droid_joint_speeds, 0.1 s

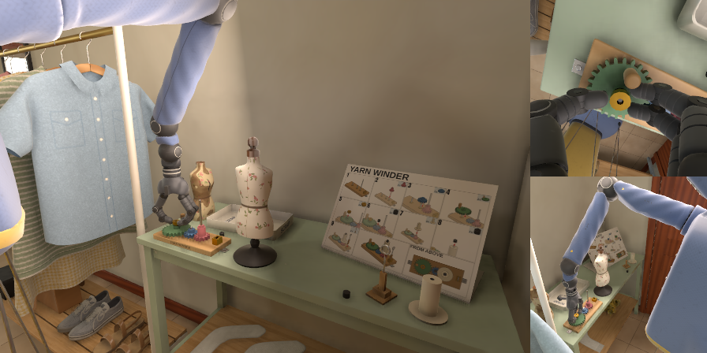R joints 108 -12 -134 101 -40 10 -106, 609 200 54, 0 0 -100, 58 -81 0, 26, tips 0 -25 159, 15 24 160, -15 23 160. Torso joints 775. Base. Camera 130 -736 469, 69 69 -24, 70 -71 -1

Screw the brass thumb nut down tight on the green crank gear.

[0.19, -0.19, -0.27, 0.05, 0.42, 0.10, -1.83, 0.83, 0.000, 0.000, 0.000, 0.000, 0.000, 0.000, 0.000, 0.000, 0.000, 0.003, 0.000, 0.000, 0.00]
